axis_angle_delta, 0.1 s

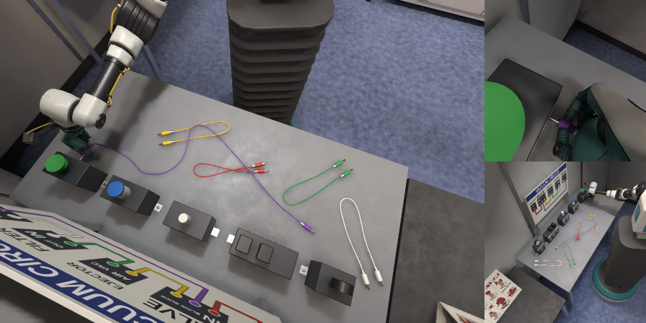R 411 -654 24, 39 20 -90, -38 -86 -35, 3, tips 19 33 106, 18 57 108, 7 45 63, -10 43 56, -22 42 51. Base. Camera 715 -150 718, -35 2 -94, 5 100 0

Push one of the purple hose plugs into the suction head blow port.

position: 0.3 -0.2 0.1; rotation: -0.92 -0.14 -0.37 0.2; gripper: 0.0; thumb: 0.0 0.4 -0.2; index: 0.1 -0.6 -0.3; middle: 0.0 0.0 0.1; ring: 0.0 0.0 0.0; little: 0.0 0.0 0.0
base: 0.0 0.0 0.0
